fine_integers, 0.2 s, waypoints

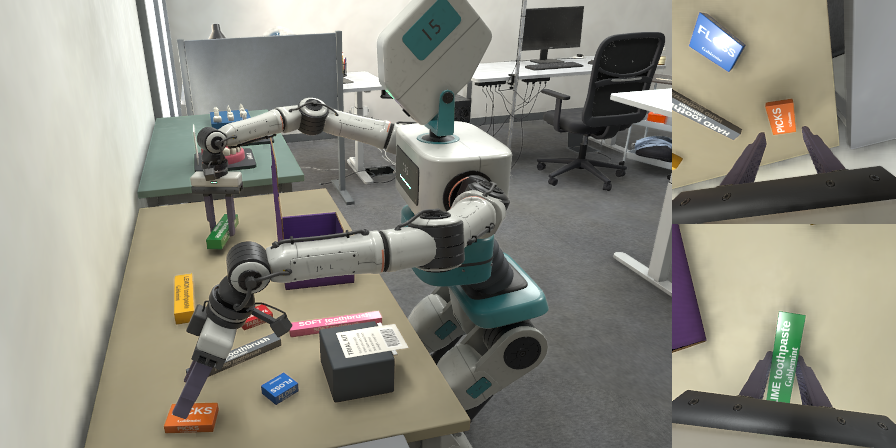R 615 -185 835, 0 -1 -100, 97 -25 0, 41. L 648 509 861, 46 -7 -88, 14 99 0, 66. Base. Camera 501 1265 1482, -13 -90 -41, -99 15 -3
61521,-18538,83520,24791,19230,-53,4095,64783,50853,86084,1867,26515,-461,6605,0,0,0

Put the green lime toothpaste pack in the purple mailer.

59857,-20461,86627,24669,19381,-34,3786,64759,50842,86124,1868,26510,-455,6605,-3,-1,-1
